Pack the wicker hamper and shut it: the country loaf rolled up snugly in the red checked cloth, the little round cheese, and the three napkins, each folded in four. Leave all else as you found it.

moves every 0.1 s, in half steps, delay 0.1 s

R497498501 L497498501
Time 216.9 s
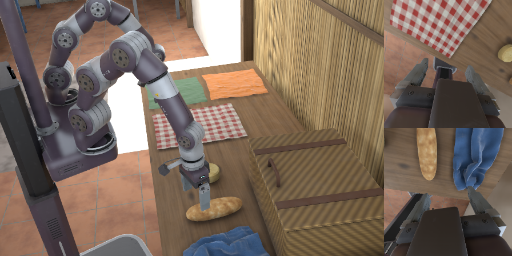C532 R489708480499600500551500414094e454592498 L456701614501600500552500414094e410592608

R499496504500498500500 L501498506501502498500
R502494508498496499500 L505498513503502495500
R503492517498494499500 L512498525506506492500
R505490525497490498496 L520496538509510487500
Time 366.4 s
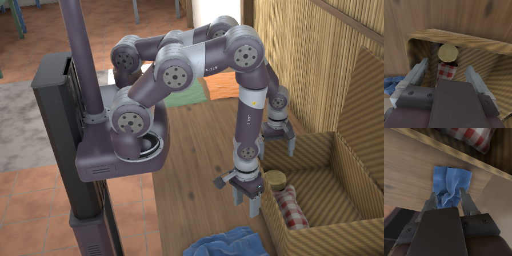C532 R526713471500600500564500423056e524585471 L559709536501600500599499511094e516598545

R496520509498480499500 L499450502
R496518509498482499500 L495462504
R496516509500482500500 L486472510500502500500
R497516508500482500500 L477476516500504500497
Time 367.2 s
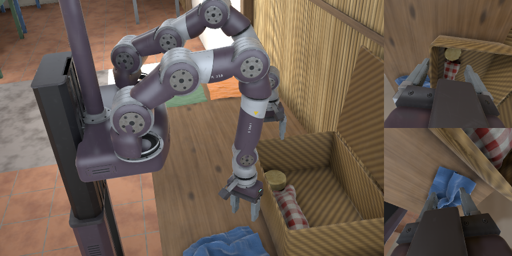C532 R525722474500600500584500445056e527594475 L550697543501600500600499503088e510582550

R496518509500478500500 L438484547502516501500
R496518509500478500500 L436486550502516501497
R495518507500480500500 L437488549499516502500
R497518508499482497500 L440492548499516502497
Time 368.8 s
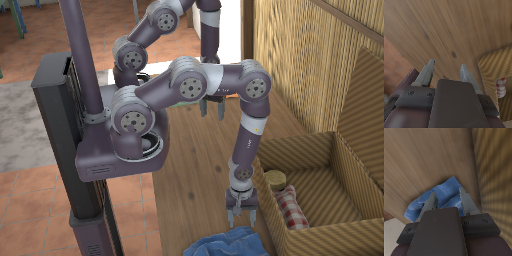C532 R523738480500600500600500497056e530611482 L504698583500600499586499449064e500571583

R496508502500492500500 L477504523502510501500
R497504501500496500500 L485502514502506501500
R498502499501498498500 L492500504
R498500499 L496498499500502500500
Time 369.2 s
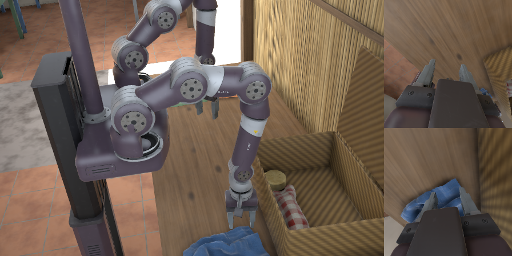C532 R523740480500600500600500501056e530612482 L501699587500600500583500444061e499572586

L498498499e445506477
Le447506475
Le447506475
Le448506476
Le448506476
R499498497 Le448506476
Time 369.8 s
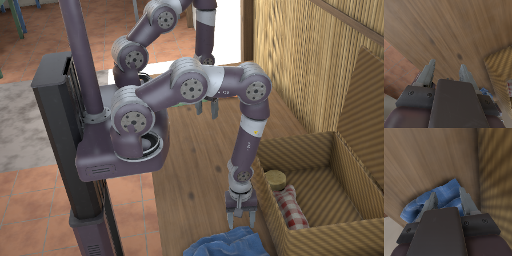C532 R523740480500600500600500501056e530613482 L501699587500600500583500444061e499572587

Le448506476
Le448506476
Le448506476
Le448506476
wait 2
R498504499500494500500
R498508499500488500500
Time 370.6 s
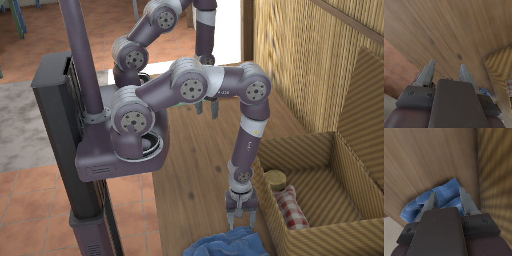C532 R523740480500600500600500501056e530613482 L501699587500600500583500444061e499572587

R497514498500482500500
R495518497500478500500
R495520497500478500500
R497522498500482500500
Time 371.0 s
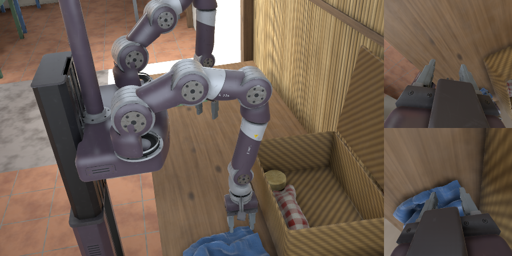C532 R523743480500600500599500514056e530616481 L501699587500600500583500444061e499572587

R498520499500490500500
R498518499
R498514499
R498512499
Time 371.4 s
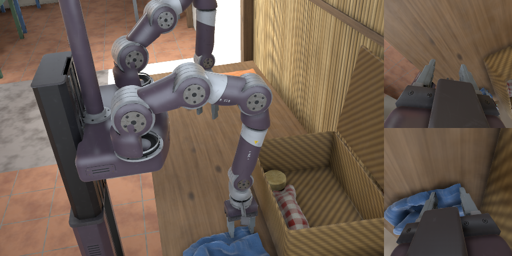C532 R522748480500600500598500522056e530621481 L501699587500600500583500444061e499572587

hold
R498504499498500499497
hold
hold
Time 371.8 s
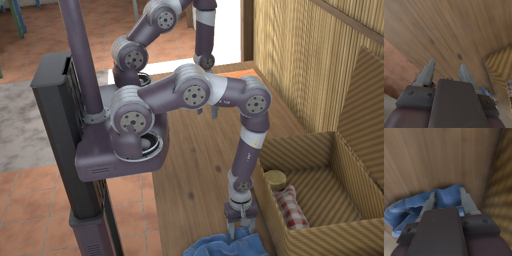C532 R522749480500600500598500522053e530622481 L501699587500600500583500444061e499572587

hold
hold
R498504499500500500496
R497504498500500500490
R496504499
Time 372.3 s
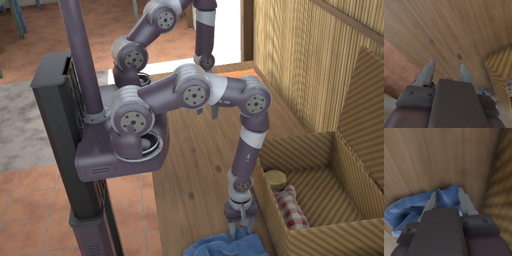C532 R522749480500600499598500522043e530622481 L501699587500600500583500444061e499572587

R494504498500500500495
R494504498
R494504498500500500495
R492504497
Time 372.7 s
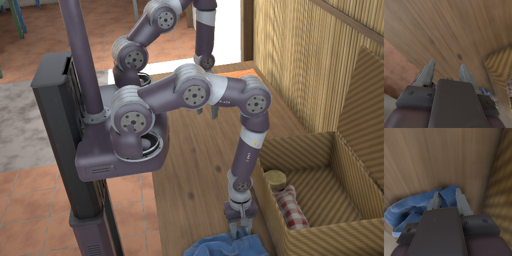C532 R522749480500600500598500522038e530622481 L501699587500600500583500444061e499572587

R494504498500500500494
R492504497
R494504498500500500495
hold
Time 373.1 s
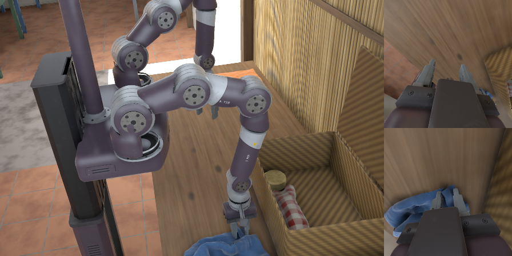C532 R521749479500600500598500522022e530622481 L501699587500600500583500444061e499572587

R494504498500500500494
hold
R494504498500500500494
hold
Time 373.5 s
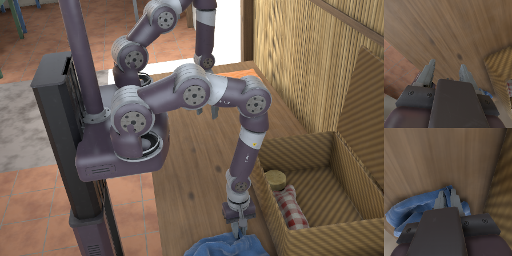C532 R521749479500600500598500522012e530622481 L501699587500600500583500444061e499572587

R494504498500500500496
R491504499
R491504499500500500494
R492504497
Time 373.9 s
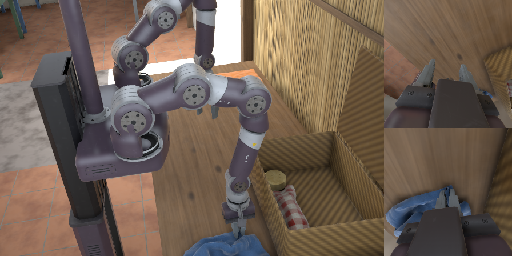C532 R520749479500600500598500522002e530622481 L501699587500600500583500444061e499572587

R492504497
hold
hold
hold
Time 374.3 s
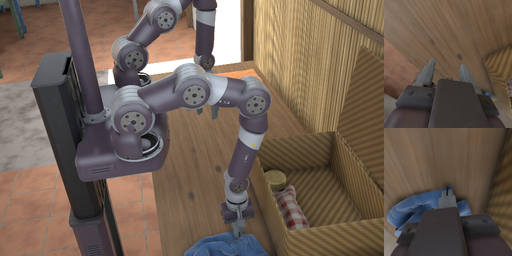C532 R520749479501600500598499522002e530622481 L501699587500600500583500444061e499572587

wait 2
R494494498
R493482500
R496464502
R495448504
